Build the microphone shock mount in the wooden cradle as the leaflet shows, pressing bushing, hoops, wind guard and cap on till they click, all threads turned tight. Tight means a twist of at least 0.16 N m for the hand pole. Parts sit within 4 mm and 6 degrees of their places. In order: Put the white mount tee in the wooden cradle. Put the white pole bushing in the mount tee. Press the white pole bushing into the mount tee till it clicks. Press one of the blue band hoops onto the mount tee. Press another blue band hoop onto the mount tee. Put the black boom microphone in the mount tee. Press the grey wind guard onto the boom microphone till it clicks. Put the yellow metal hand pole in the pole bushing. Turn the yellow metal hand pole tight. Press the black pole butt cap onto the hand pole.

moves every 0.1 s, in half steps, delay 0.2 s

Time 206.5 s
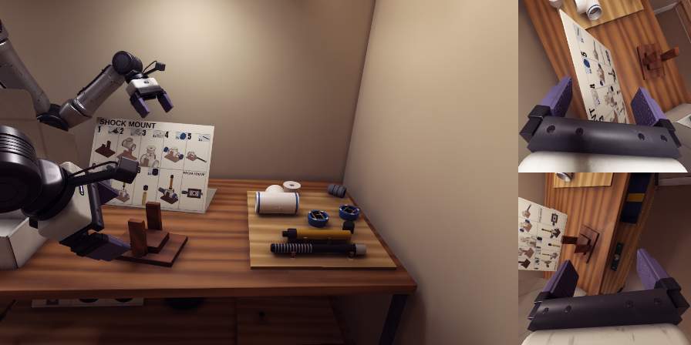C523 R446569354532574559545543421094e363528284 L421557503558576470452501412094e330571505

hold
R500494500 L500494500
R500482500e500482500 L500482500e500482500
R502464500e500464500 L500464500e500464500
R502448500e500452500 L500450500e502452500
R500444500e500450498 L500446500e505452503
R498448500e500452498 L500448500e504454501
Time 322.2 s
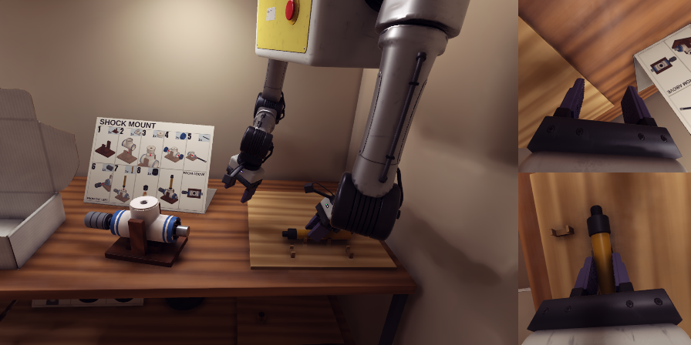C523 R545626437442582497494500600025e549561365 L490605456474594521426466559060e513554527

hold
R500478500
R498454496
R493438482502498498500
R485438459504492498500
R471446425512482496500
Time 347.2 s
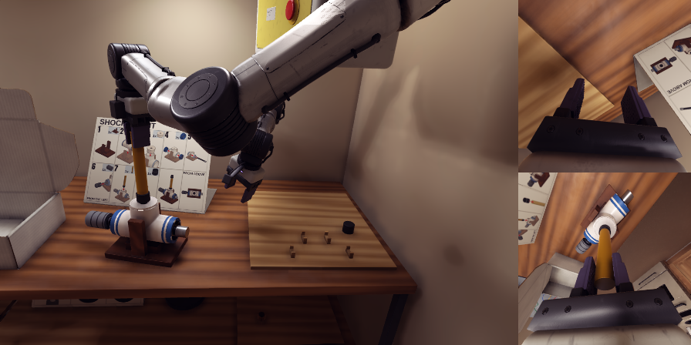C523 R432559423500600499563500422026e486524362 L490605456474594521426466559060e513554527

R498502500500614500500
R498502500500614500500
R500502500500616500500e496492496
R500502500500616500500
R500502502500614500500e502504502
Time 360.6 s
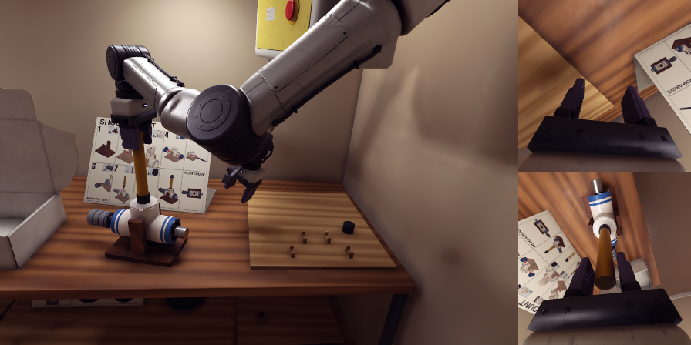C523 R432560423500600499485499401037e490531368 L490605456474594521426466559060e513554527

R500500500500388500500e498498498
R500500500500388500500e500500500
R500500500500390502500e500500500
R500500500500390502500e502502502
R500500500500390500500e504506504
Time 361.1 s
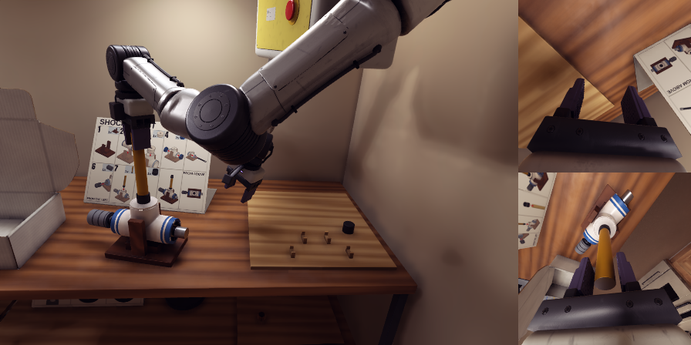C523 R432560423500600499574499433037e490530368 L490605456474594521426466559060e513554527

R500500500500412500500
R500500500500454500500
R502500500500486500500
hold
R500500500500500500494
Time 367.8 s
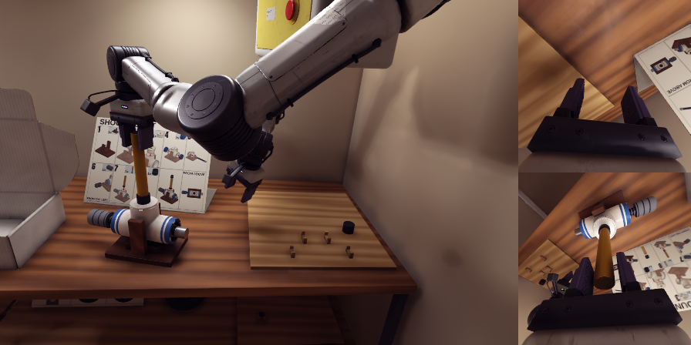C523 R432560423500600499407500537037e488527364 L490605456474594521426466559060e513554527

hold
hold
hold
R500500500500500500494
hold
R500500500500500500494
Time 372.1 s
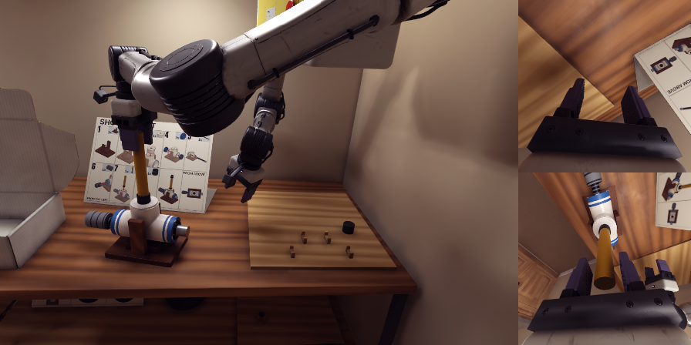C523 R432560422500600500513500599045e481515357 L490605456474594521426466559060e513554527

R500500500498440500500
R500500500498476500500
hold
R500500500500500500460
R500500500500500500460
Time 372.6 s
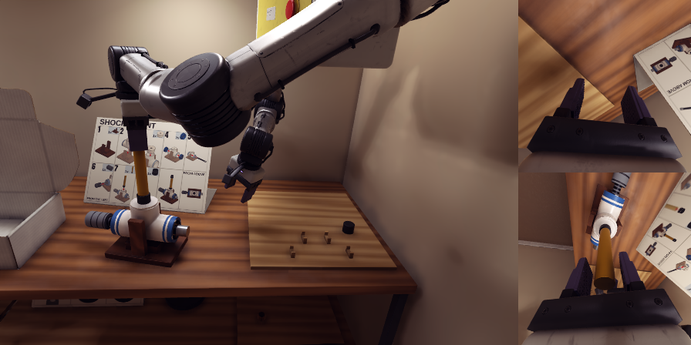C523 R432560423500600499461501592045e483520360 L490605456474594521426466559060e513554527

R500500500500500500460
hold
R500500500500502500464
hold
R500500500500504500500
R500500500500528500500e500498498
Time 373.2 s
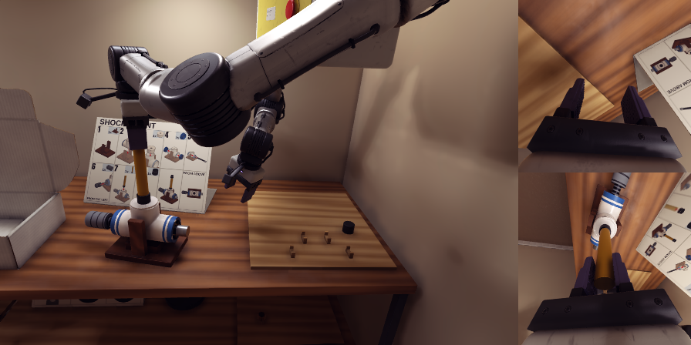C523 R432560423500600499462501592026e483520360 L490605456474594521426466559060e513554527

R500500500500556500500
R500500500500572500500
R500500500500572500500
R500500500500548500500
hold
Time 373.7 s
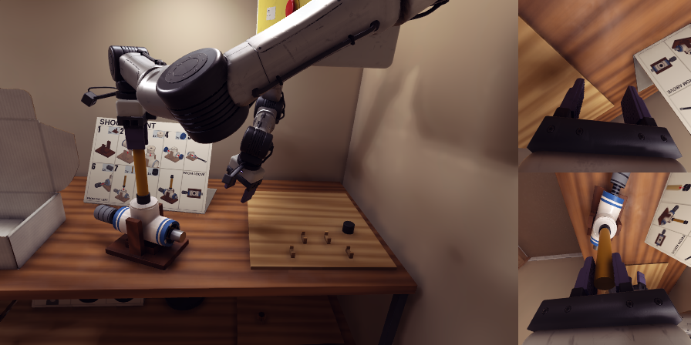C523 R432560423500600499492501600025e482517359 L490605456474594521426466559060e513554527

R502500500500506500500
hold
hold
R500500500500496500500
R500500500500488500500
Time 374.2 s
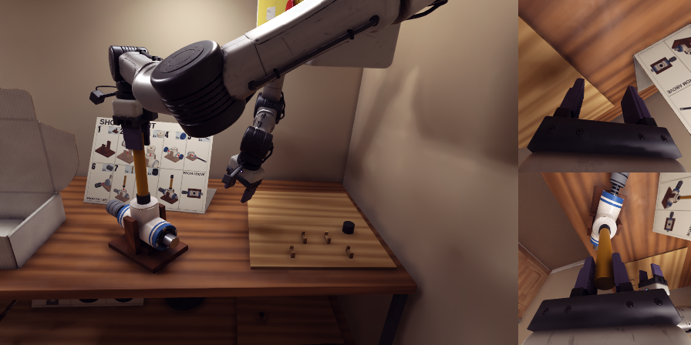C523 R432560423500600499511501599025e481516357 L490605456474594521426466559060e513554527

R500500500500488500500
R500500500500494500519
hold
hold
hold
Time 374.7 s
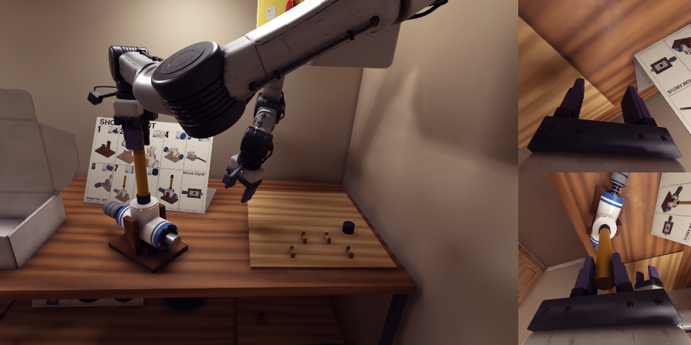C523 R432560423500600499506501600025e481516358 L490605456474594521426466559060e513554527

hold
hold
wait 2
R500478500e498498500
R500456500e494490498
R500444500
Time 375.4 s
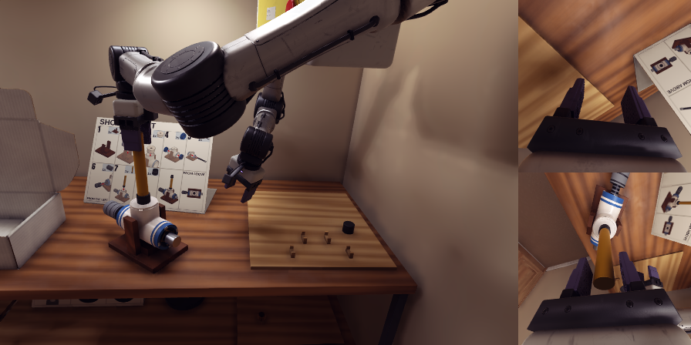C523 R432560423500600499506501600044e481516358 L490605456474594521426466559060e513554527

R504450498500500500503
R531474483500500502500
R563502466500500506504
R592530453500502510500
R606544454502504512500e565548420
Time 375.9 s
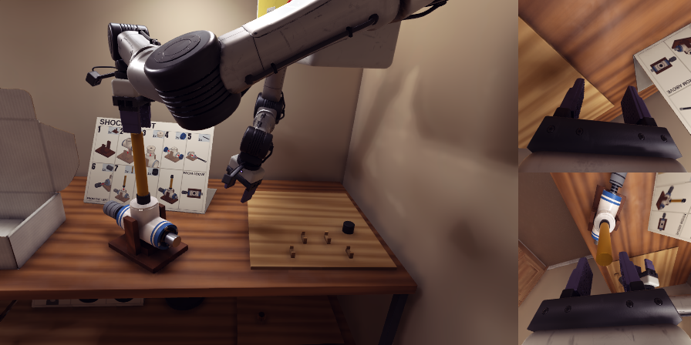C523 R434549422499600499506501600044e480513355 L490605456474594521426466559060e513554527

R612550456501508514500e573550425
R613552462499510516504e577546431
R613552468499512518500e574538439
R615554474501516518500e576534445
R615554480501520520500e576530451
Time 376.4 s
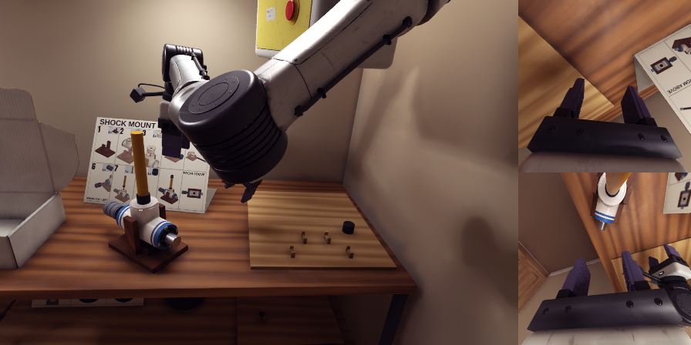C523 R460559411487599500510501599052e497524336 L490605456474594521426466559060e513554527

R617552486501524520505e576528457
R616550492501528520500e573526463
R618550496501532518500e575526469
R618548504503534518500e575522473
R620548512507538516503e573520477
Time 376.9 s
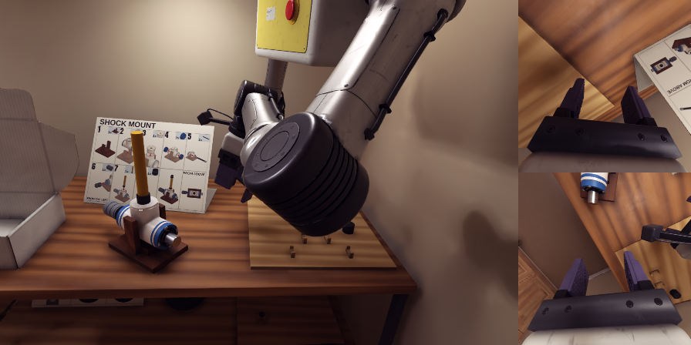C523 R490573406469595505528504596057e516532323 L490605456474594521426466559060e513554527

R619546518509540516500e571518481
R619546524511542516500e567518486
R619544532513544515500e560516494
R619544538516544513500e552518500
R618542544518544513500e546520508
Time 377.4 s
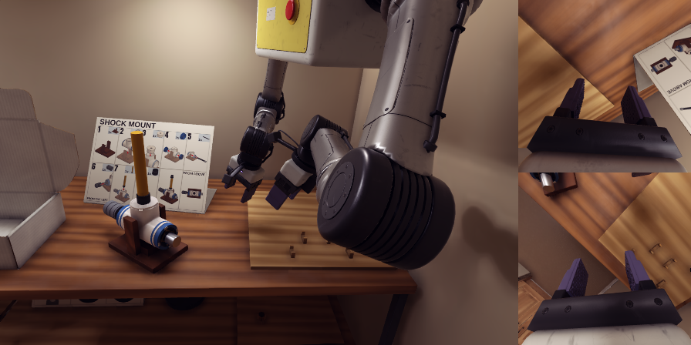C523 R520585410460589523558505582060e534537318 L490605456474594521426466559060e513554527

R618542550520544511500e539524517
R616540558520544509500
R612540562522540507500
R608542570522538507500
R601544576522534507500
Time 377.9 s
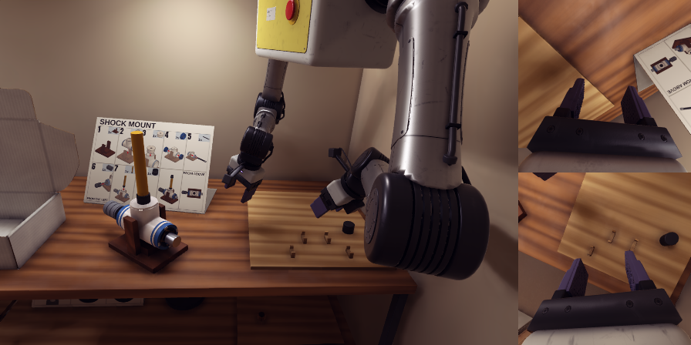C523 R550596422465579551584503554060e546543321 L490605456474594521426466559060e513554527

R589546579520530505500
R575548577518524503500
R550548562510516500500
R526546545504508500500e518522549
R507530524
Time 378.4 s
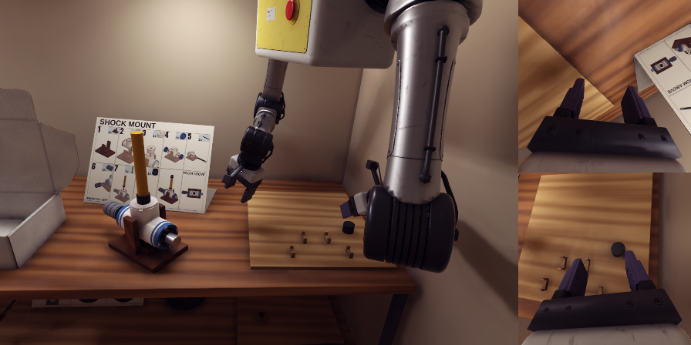C523 R575607441479566572596500528060e551553337 L490605456474594521426466559060e513554527

hold
hold
hold
hold
hold
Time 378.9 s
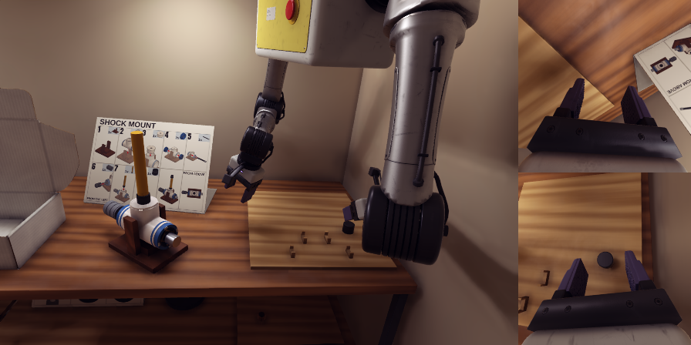C523 R579613447481565574597500525060e554556344 L490605456474594521426466559060e513554527

R496516510
R493532520
R489542528502500500500
R489544528
R491540524
R495530520
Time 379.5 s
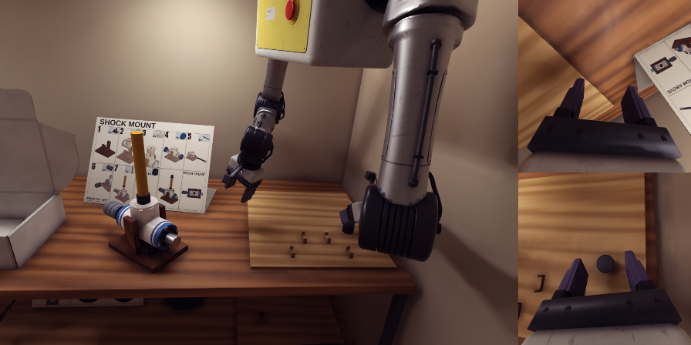C523 R578618450481564574597500525060e554558348 L490605456474594521426466559060e513554527

R498516510
R498506502
hold
R500500500500500500460
R500500500500500500460
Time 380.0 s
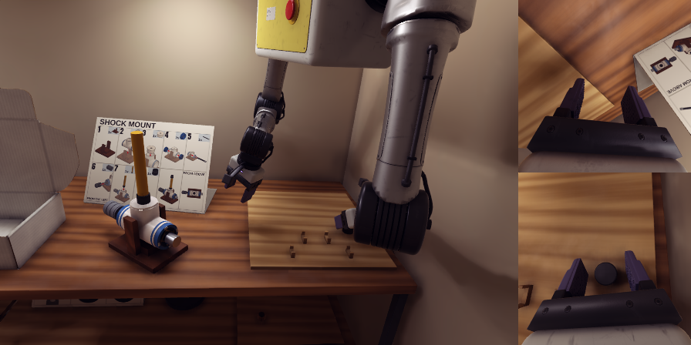C523 R576625454481564574597500525060e554559353 L490605456474594521426466559060e513554527

R500500500500500500460
hold
R500500500500500500460
R500500500500500500460
R500500500500500500462
hold
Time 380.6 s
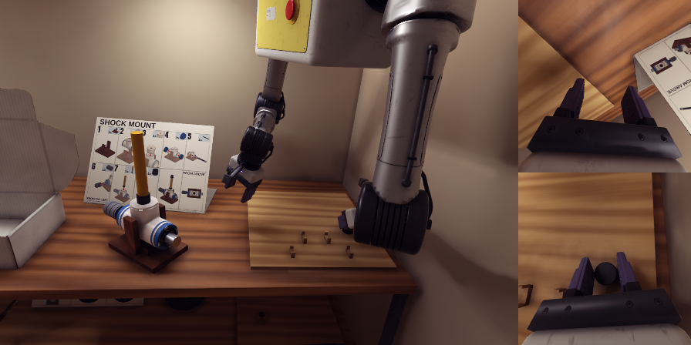C523 R576625454481564574597500525034e554559353 L490605456474594521426466559060e513554527

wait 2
R496476496
R489452486500498500500
R468436457496490502500
R445432430494482504500
R423434415494476504500
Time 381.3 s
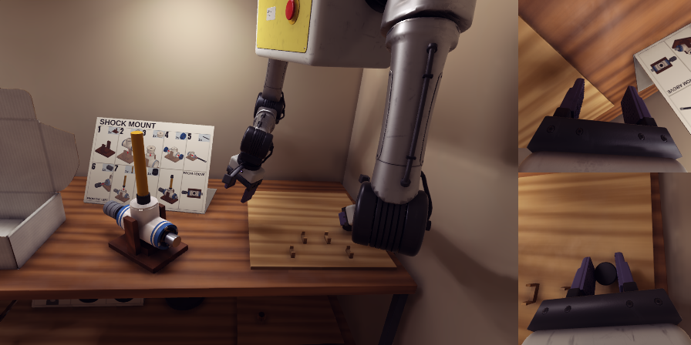C523 R575620453481564574597500525033e553558351 L490605456474594521426466559060e513554527

R411440413494472504500e491456408
R405444416494468504500
R401444422494466506500
R395442428494464506500
R390440434494462504500
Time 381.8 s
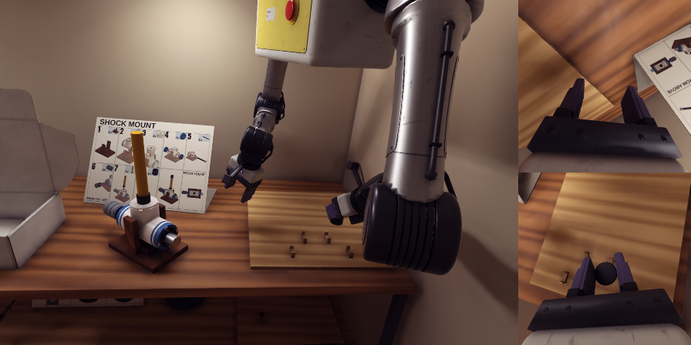C523 R557604433465568565590504544033e549549329 L490605456474594521426466559060e513554527

R390438440496462504500
R390438446498464504500
R388436454498464504500
R385434460500466504500
R385434468502468502500e466478487
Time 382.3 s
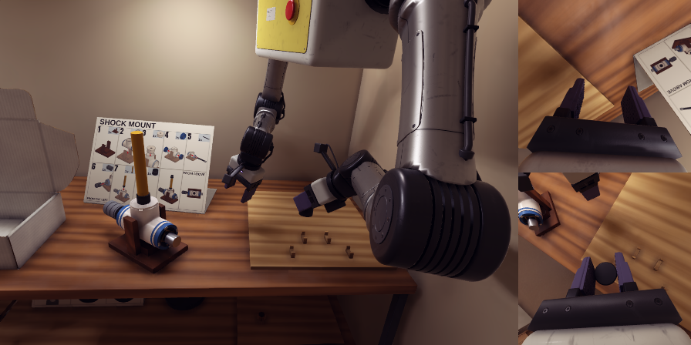C523 R530589417445569548571509569033e545538316 L490605456474594521426466559060e513554527

R385434474502470502500
R385432484504472502500
R384430492506474502500
R386430498506476500500
R386432504506480500500
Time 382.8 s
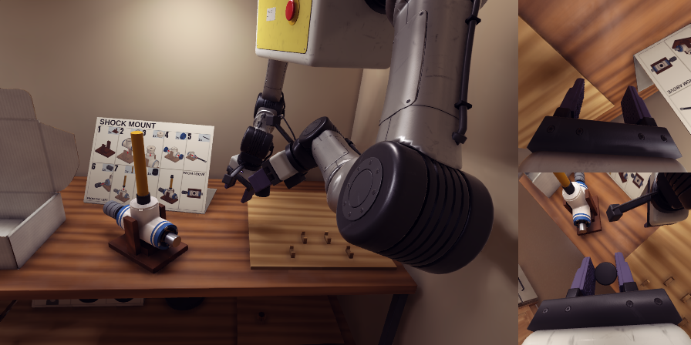C523 R501572409433567532550509586033e535532313 L490605456474594521426466559060e513554527

R386432510506482502500e425476525
R385434516506484502500e425476529
R385436524506488500500e425476535
R385440530506490500500e438492544
R389446532506492502500e446496550
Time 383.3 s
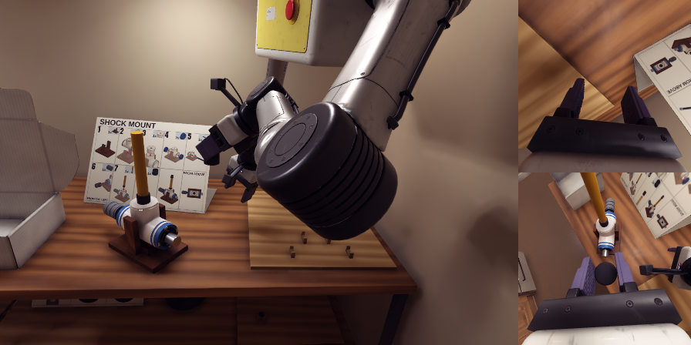C523 R472554410428565523533504594033e515526319 L490605456474594521426466559060e513554527

R399458536506494502500e456506554
R413476531e468512551
R435494526e479512539
R466502513e489506522
R488502504e496500508
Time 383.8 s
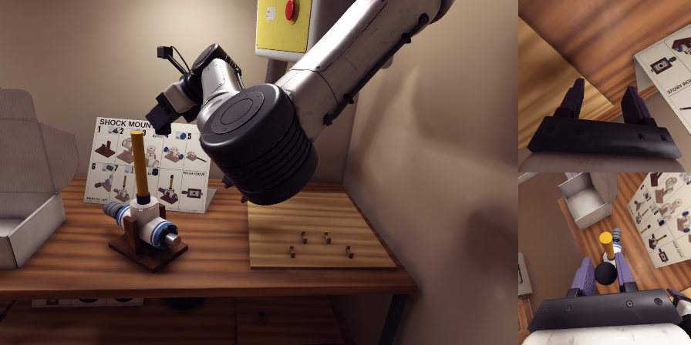C523 R444542418426564521527500596033e502526331 L490605456474594521426466559060e513554527

hold
hold
R478504509
R453506516
R443504520
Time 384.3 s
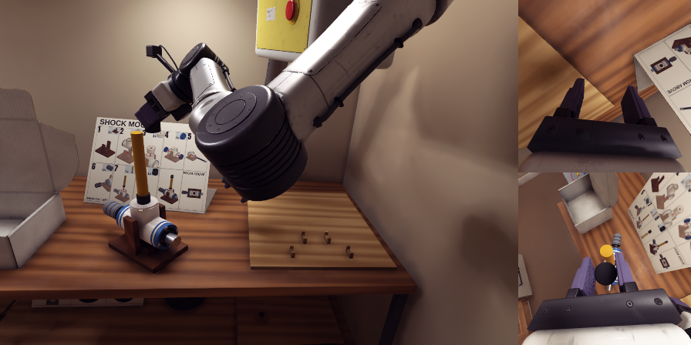C523 R440543420426564521527500596033e500526334 L490605456474594521426466559060e513554527

R453504516
R474504509
R492508504
R500512500
R502514500
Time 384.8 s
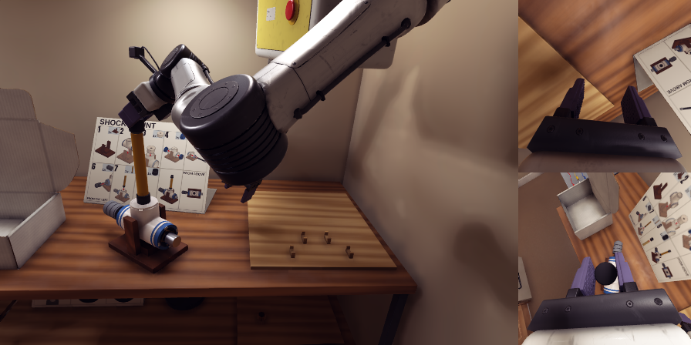C523 R429544423426564521528500596033e495524339 L490605456474594521426466559060e513554527

R500510500
R500508500
R500506500
Re504506504
hold
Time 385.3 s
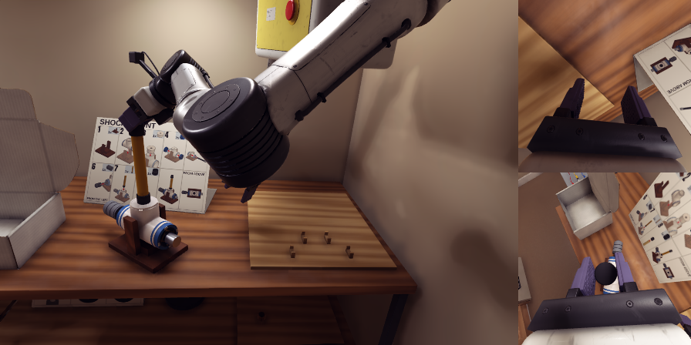C523 R429546423426563521527500596033e495525339 L490605456474594521426466559060e513554527

hold
R500502498
R500514500
R500526500
R500528500
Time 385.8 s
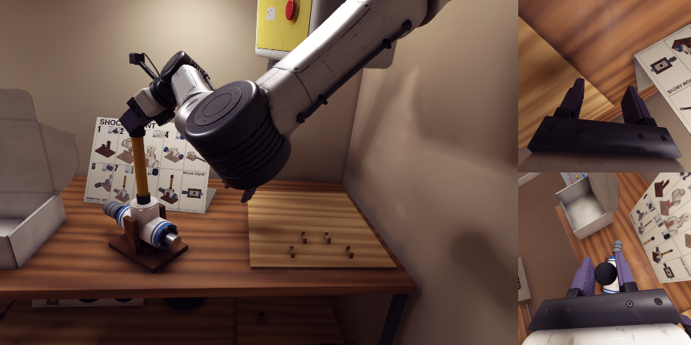C523 R429547423426564521527500596033e496526339 L490605456474594521426466559060e513554527

R500522500
R502522498
R502526500
hold
hold
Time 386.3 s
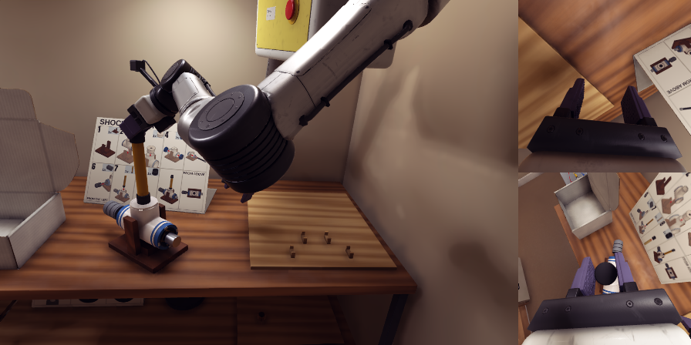C523 R429550423425563522528500596033e497527339 L490605456474594521426466559060e513554527

hold
R502516498
R502506498498498496517
hold
R500504500
R502504500498500498500
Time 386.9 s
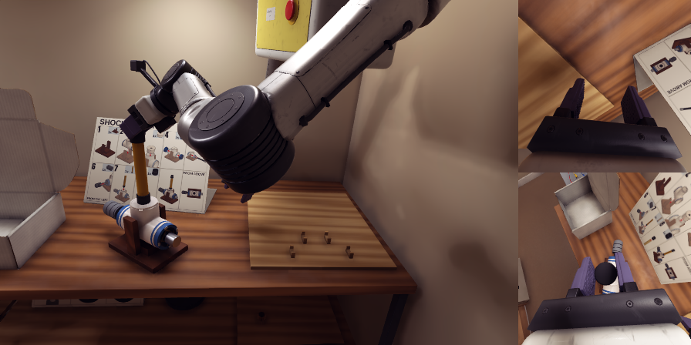C523 R429550423425563521527500596033e497527339 L490605456474594521426466559060e513554527

hold
hold
hold
hold
R512482496e504502494
R528462491e507496486
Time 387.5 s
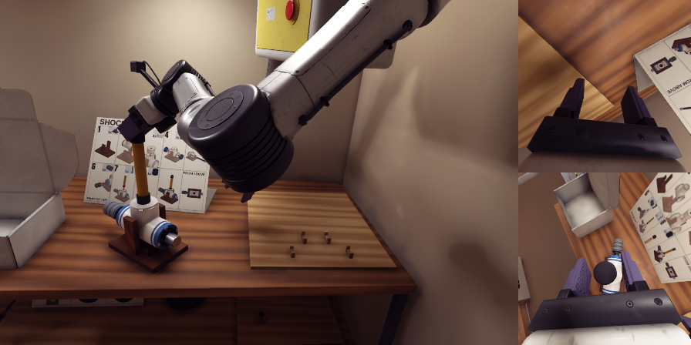C523 R429551423426564521527500596050e497527339 L490605456474594521426466559060e513554527

R545442486e505488476
R553430484e505488476
R571424479e519508481
R585424477e523512483
R581438477e517504483
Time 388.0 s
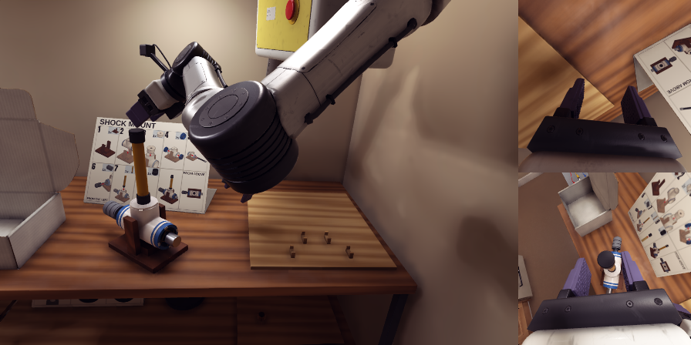C523 R437540421426564521527500596050e498525335 L490605456474594521426466559060e513554527

R561454480e509496484
R534476489
hold
hold
hold
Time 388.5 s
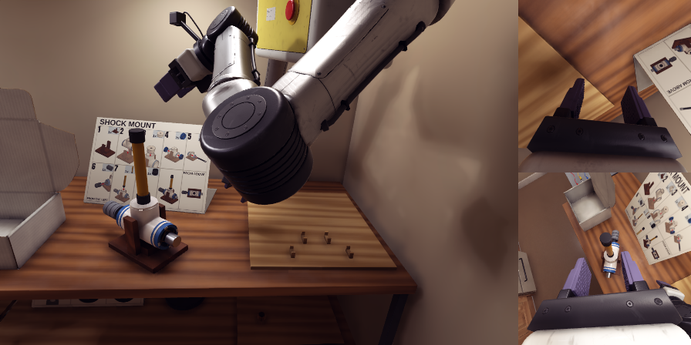C523 R454526416426564521527500596050e502526331 L490605456474594521426466559060e513554527

R500500500
hold
hold
hold
hold
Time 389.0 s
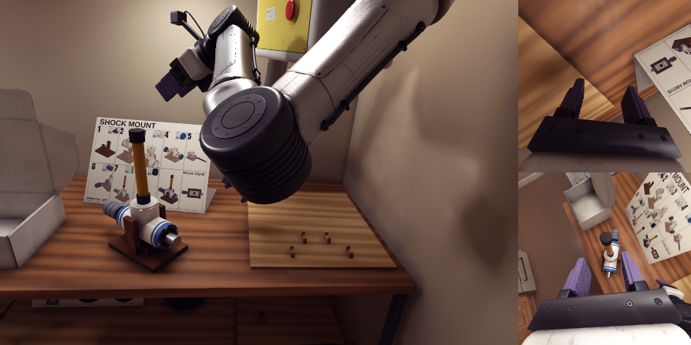C523 R454526416426564521527500596050e502526332 L490605456474594521426466559060e513554527

hold
hold
hold
hold
hold
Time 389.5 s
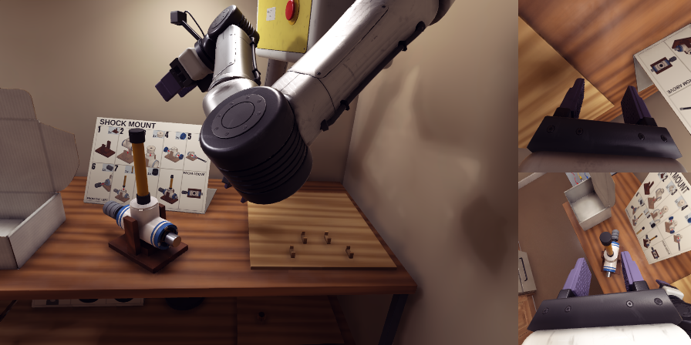C523 R454526416426564521527500596050e502526332 L490605456474594521426466559060e513554527

done
